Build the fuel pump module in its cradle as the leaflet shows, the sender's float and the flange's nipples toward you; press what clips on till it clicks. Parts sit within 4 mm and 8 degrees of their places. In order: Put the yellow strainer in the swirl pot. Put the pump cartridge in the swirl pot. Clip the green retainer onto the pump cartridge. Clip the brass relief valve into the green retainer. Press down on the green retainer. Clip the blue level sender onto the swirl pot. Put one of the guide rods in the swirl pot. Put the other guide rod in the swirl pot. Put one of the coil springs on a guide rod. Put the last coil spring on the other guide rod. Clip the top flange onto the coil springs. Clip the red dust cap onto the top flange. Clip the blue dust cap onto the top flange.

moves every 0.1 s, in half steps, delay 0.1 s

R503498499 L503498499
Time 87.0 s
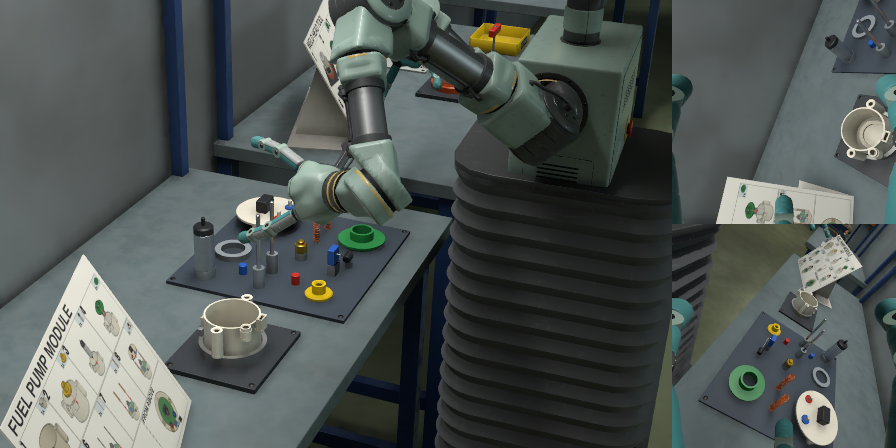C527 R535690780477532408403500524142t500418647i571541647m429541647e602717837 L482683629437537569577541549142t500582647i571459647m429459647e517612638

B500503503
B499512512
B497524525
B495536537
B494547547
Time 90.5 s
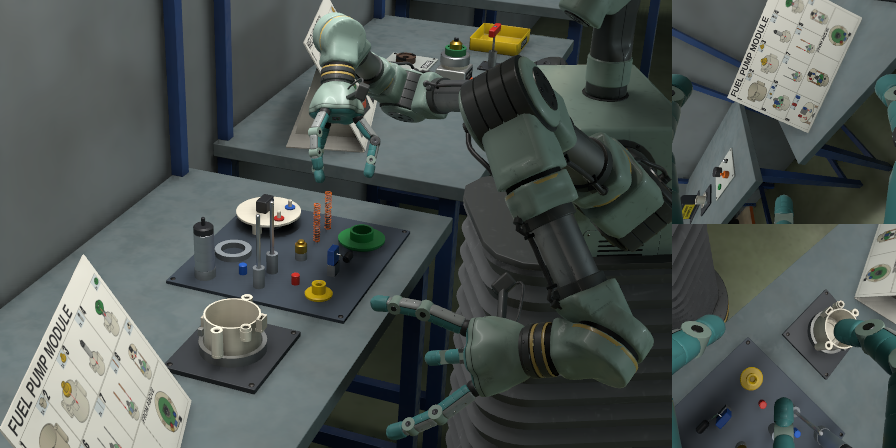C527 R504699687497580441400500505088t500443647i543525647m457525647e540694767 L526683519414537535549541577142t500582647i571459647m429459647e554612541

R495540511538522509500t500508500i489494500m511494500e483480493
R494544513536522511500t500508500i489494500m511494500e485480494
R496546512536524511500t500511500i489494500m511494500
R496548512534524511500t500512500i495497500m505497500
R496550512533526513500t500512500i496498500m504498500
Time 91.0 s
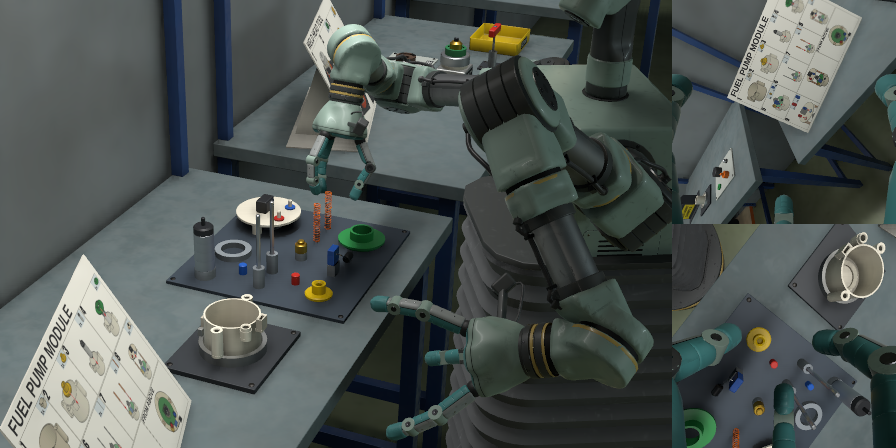C527 R502709690482593468403489521055t500457647i528516647m472516647e537689766 L526683519414537535549541577142t500582647i571459647m429459647e554612541

R496554512530528513500t500512500
R496560512529530515500t500508498i488493496m512493496
R495564511525530513500t500503500i499499500m501499500e479488481
R494568513518528498500t500501500m499501500e485486490
R494566513507526483500e491492492
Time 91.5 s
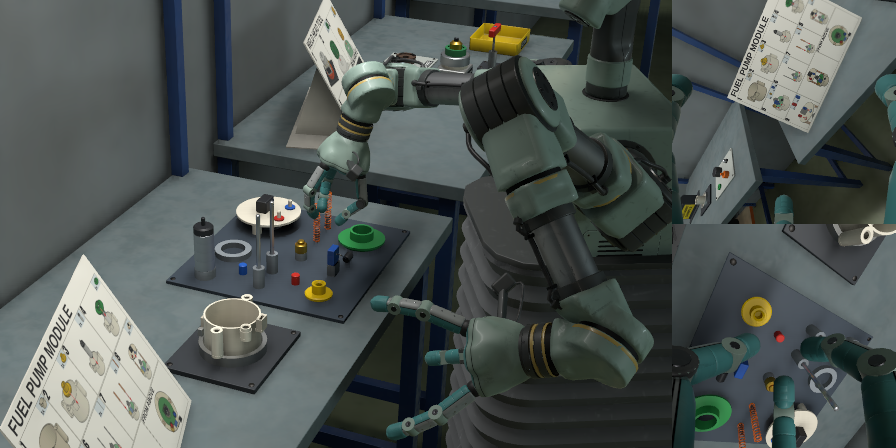C527 R501723694469595494411474538036t500470646i521512646m479512646e533687763 L527683519414537535549541577142t500582647i571459647m429459647e554612541

R494560513502524470500e492504490
R495554511498522464500i501501500
R494546508499518463500
R495540507499516466500
R497524505501510477500
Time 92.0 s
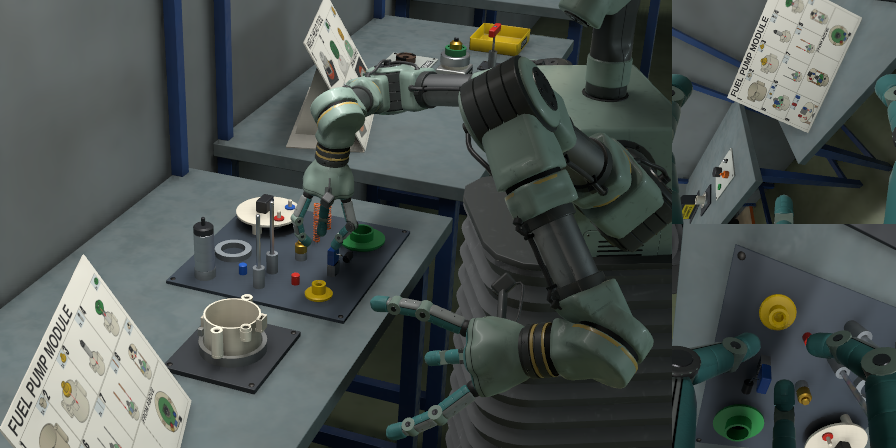C527 R499736696493600499415494553042t500471646i525514647m475515646e531688761 L526683519414537536549541577142t500582647i571459647m429459647e554612541

R501510503
hold
hold
hold
R502498501
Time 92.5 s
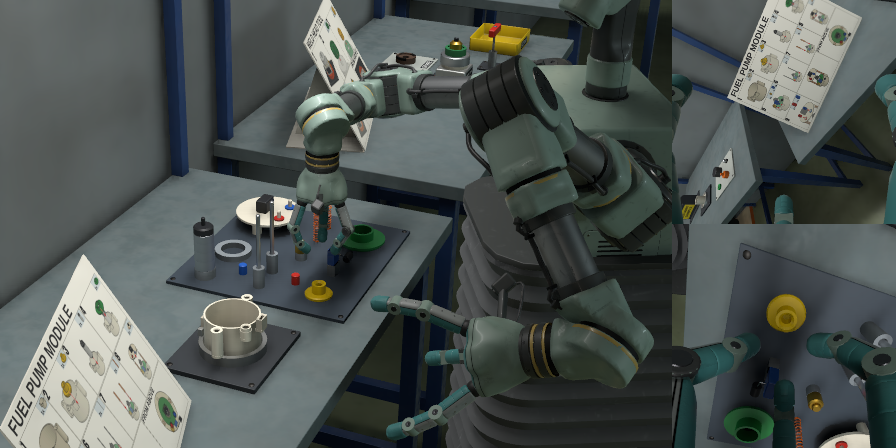C527 R499739696500600500417500555042t500471646i525514647m475515646e530689759 L527683519414537536549541577142t500582647i571459647m429459647e554612541

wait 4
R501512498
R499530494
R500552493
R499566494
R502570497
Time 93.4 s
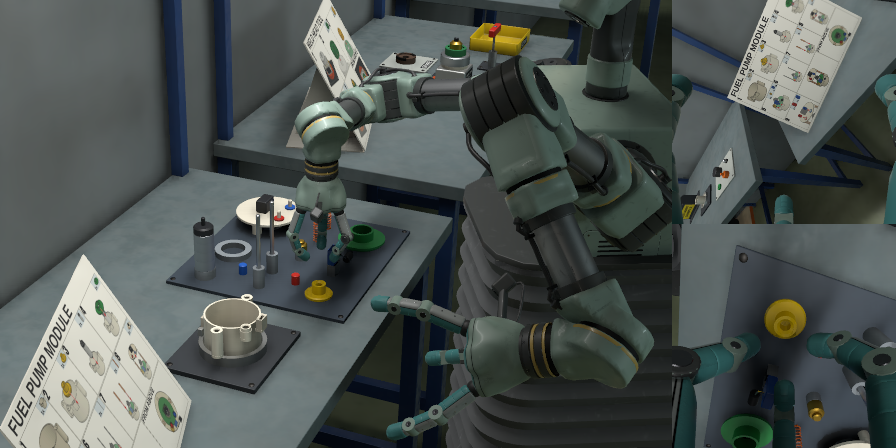C527 R499744696500600500417500555042t500471646i525514647m475515646e530692758 L527683519414537536549541577142t500582647i571459647m429459647e554612541

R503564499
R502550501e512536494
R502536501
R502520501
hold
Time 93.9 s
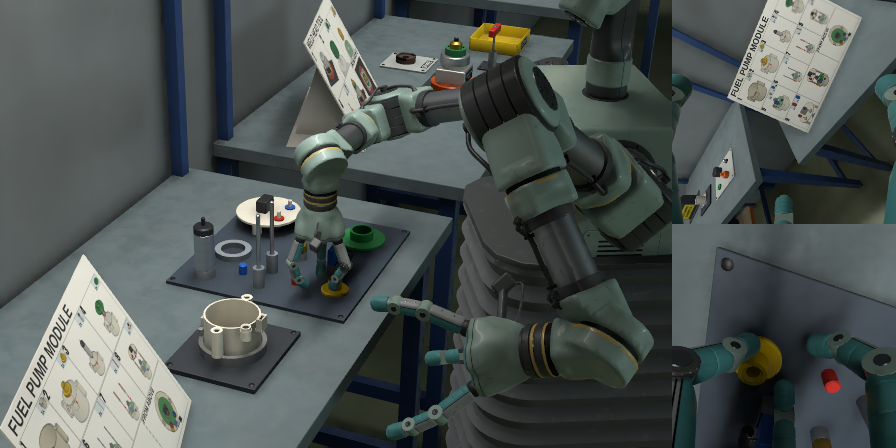C527 R499757695500600500417500555042t500471646i525514647m475515646e533700756 L526683519414537536549541577142t500582647i571459647m429459647e554612541

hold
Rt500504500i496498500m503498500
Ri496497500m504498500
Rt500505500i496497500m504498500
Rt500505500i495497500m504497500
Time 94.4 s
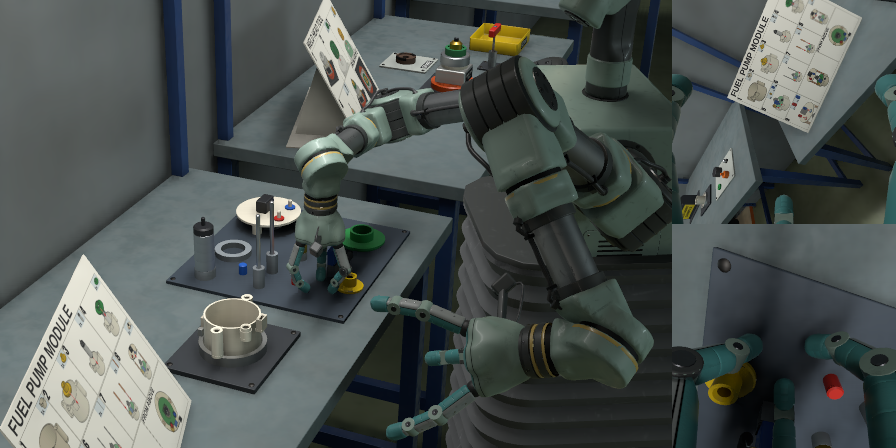C527 R499758695500600500417500555037t500473646i523513647m477514646e533701756 L526683519414537536549541577142t500582647i571459647m429459647e554612541

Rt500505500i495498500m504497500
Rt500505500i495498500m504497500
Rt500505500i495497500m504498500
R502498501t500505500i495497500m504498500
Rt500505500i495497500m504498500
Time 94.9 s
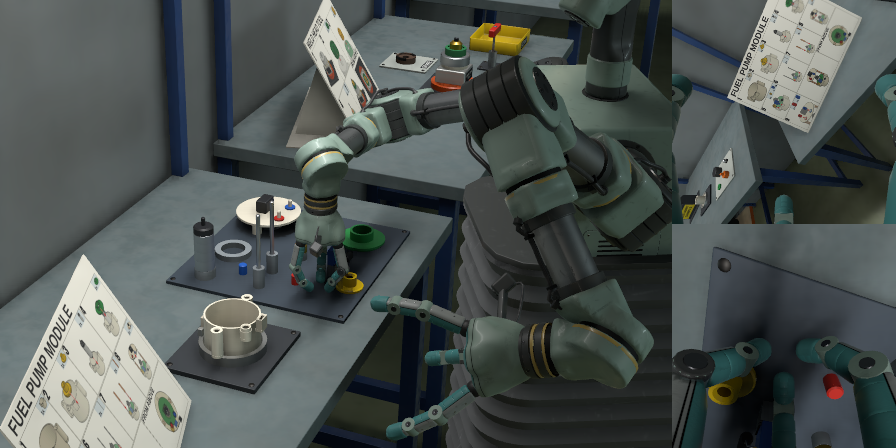C527 R499758695500600500417500555023t500481646i516510647m483510646e533701756 L526683519414537536549541577142t500582647i571459647m429459647e554612541

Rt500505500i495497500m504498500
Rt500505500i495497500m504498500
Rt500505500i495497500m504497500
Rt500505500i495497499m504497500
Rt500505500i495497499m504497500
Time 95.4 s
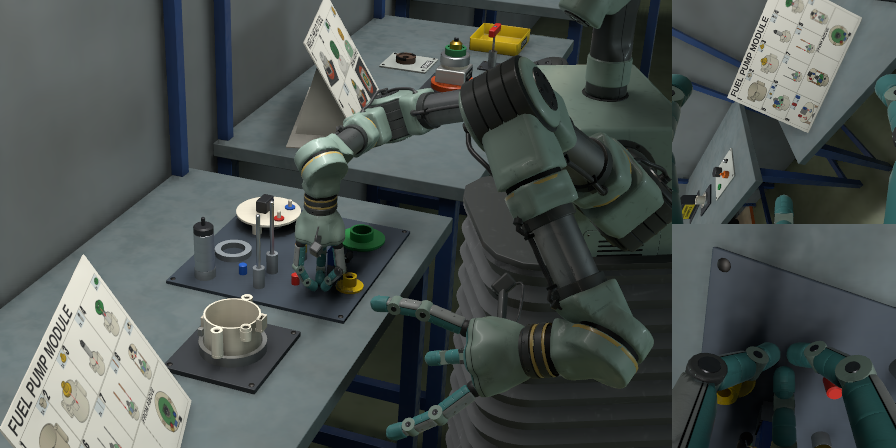C527 R499758695500600500417500555008t500488646i509505647m488507647e533701756 L526683519414537536549541577142t500582647i571459647m429459647e554612541

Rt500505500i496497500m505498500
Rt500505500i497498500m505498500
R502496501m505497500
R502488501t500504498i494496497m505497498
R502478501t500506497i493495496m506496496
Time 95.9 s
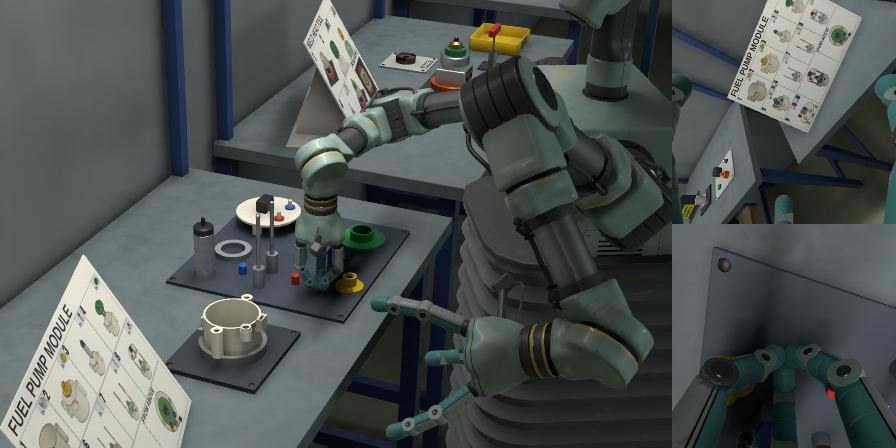C527 R499758695500600500417500555000t500493648i506504648m492505648e533701756 L526683519414537536549541577142t500582647i571459647m429459647e554612541

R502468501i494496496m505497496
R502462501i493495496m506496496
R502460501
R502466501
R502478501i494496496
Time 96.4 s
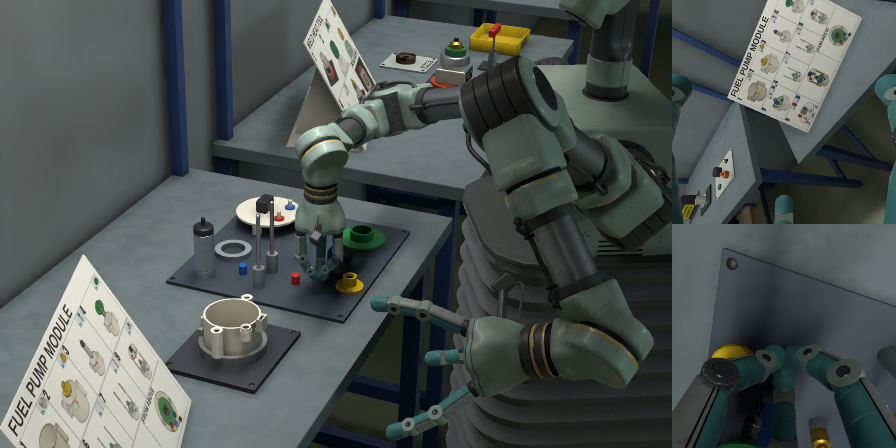C527 R499752695500600500417500555000t500493647i506504648m493504647e532697757 L526683519414537536549541577142t500582647i571459647m429459647e554612541

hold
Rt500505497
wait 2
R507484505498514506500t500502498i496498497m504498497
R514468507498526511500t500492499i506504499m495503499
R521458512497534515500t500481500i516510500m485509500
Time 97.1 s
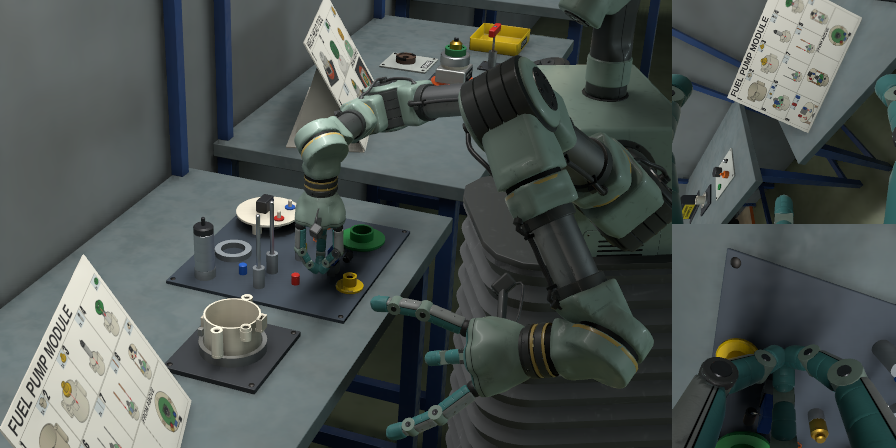C527 R499749695499600500418499557000t500493647i506504647m493504647e531695757 L526683519414537536549541577142t500582647i571459647m429459647e554612541

R527458514497536515500t500478500i519511500m483510500
R534464518497540515500t500484500
R539474522496540509500e524490529
R542492524496540502500t500498500e525496524
R540508523496540495500
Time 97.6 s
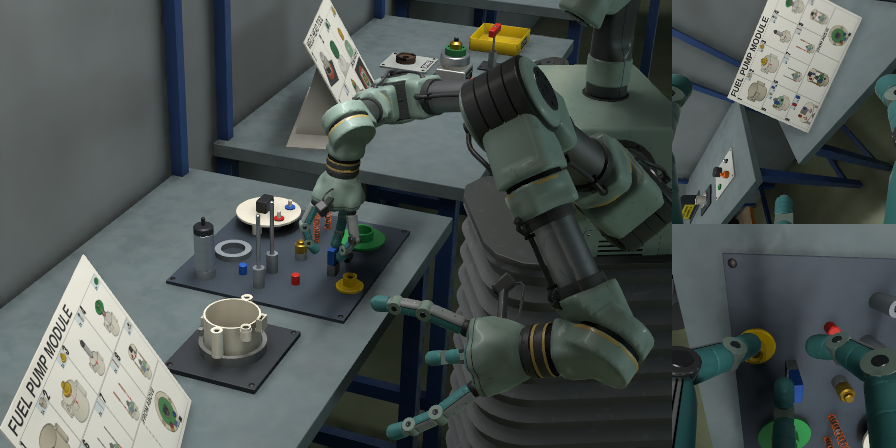C527 R505741698488599499438493578041t500470646i524515647m476514647e536693763 L527683519414537536549541577142t500582647i571459647m429459647e554612541

R535526519498540489500t500501500i500499500
R529534518497540486500
R520538514499536484500
R515536510497532486500
R509524504500520490500
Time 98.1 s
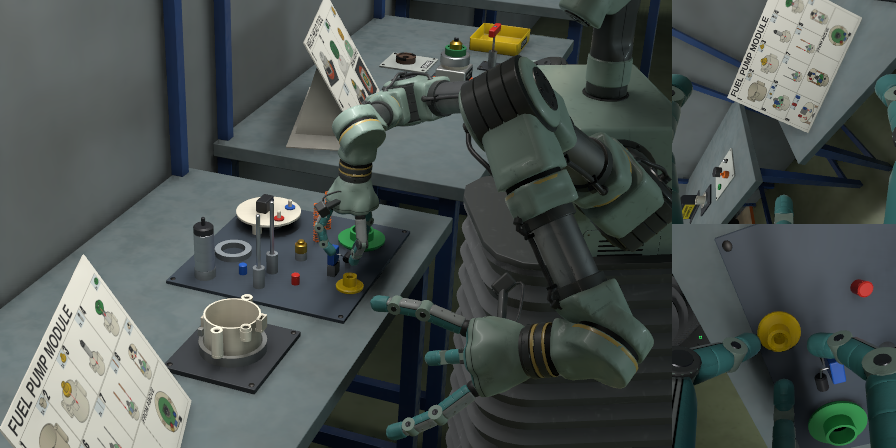C527 R512746702495600500464498593042t500471647i525515647m475514647e541697767 L526683519414537536549541577142t500582647i571459647m429459647e554612541

hold
R503500499
hold
hold
R502518501
R502536501
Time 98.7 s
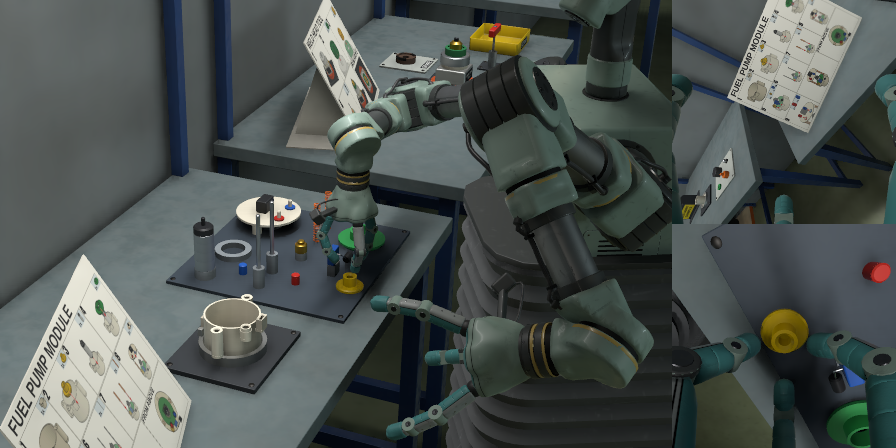C527 R513750703500600500473500596042t500471646i525514647m475514647e542699766 L526683519414537536549541577142t500582647i571459647m429459647e554612541

R503548502
R502542501
R502526501
hold
hold
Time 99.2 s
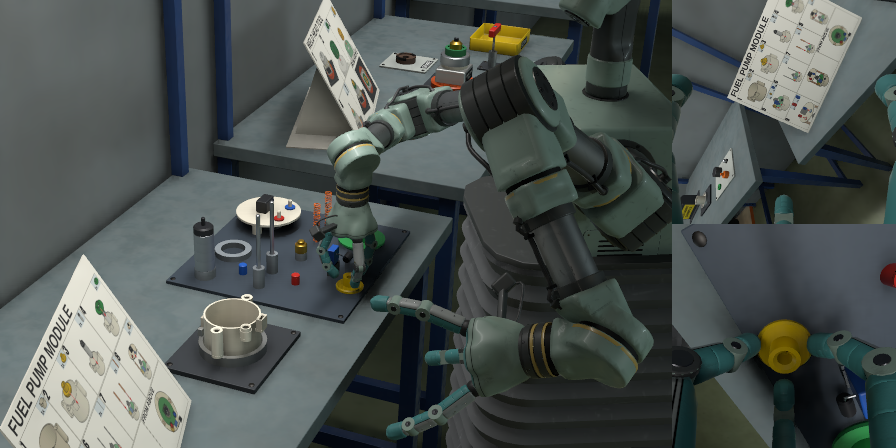C527 R513758703500600500473500596042t500471646i525514647m475514647e544703766 L526683519414537536549541577142t500582647i571459647m429459647e554612541

Rt500504500i496498500m504498500
Rt500505500i495497500
Rt500505500m504498500
Rt500505500i495497500m504497500
Rt500505500i495497500m504497500
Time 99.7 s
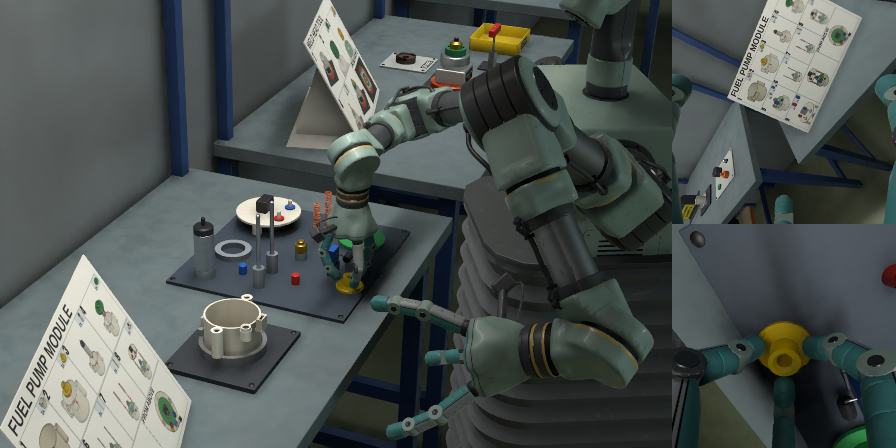C527 R513759703500600500473500596033t500475646i521512647m479512647e544703766 L526683519414537536549541577142t500582647i571459647m429459647e554612541

Rt500505500i495497500m504497500
Rt500505500i495497500m505498500
Rt500505500i495497500m505498500
Rt500502499i497498498m503499498
Rt500505497i492495495m508495495
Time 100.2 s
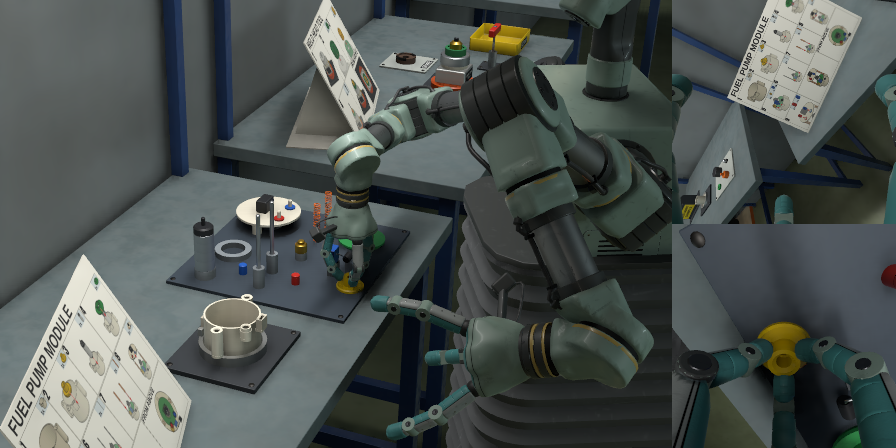C527 R513758703500600500473500596022t500482647i516509648m483510647e544703766 L527683519414537536549541577142t500582647i571459647m429459647e554612541

Rt500509495i487492492m513492493
Rt500511495i486492492m514492493
Ri487493493m513493493
R503490499
R503478499
